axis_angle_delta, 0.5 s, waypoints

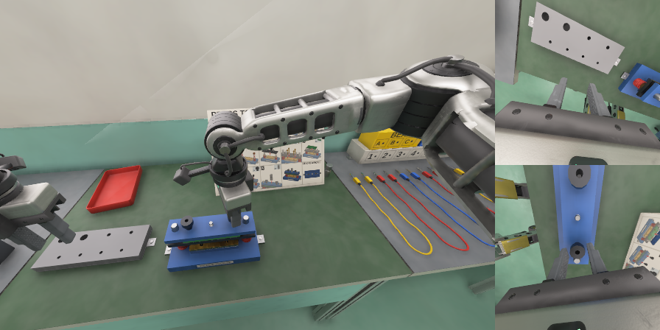R 368 1 138, 0 0 -100, 96 27 0, 35. L 331 353 158, 0 0 -100, 19 -98 0, 39. Base. Camera 125 -9 477, 78 -8 -62, -10 -99 0

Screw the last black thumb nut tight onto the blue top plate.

right position: 0.0 0.0 -0.1; rotation: 0.00 0.00 1.00 23.3; gripper: 3.4
left position: 0.0 0.0 0.0
base: 0.0 0.0 0.0
